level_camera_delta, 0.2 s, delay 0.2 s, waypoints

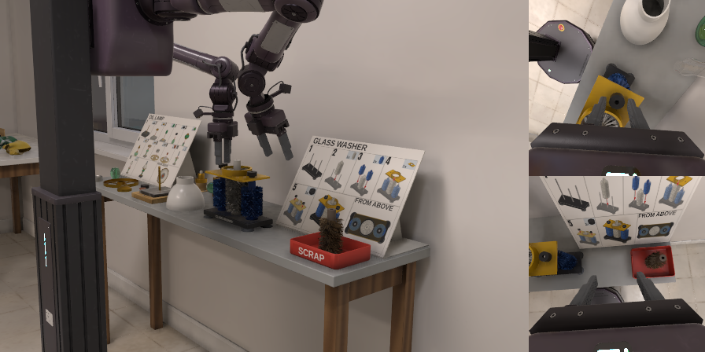R 37 225 1546, 33 90 28, 64 0 -77, 71. L -129 296 1871, 0 100 0, 47 0 89, 38. Base. Camera 1221, 0 18 98, 100 -1 0

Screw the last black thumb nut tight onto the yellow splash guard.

R500501500500499500500 L500513500500476500500 B500500500
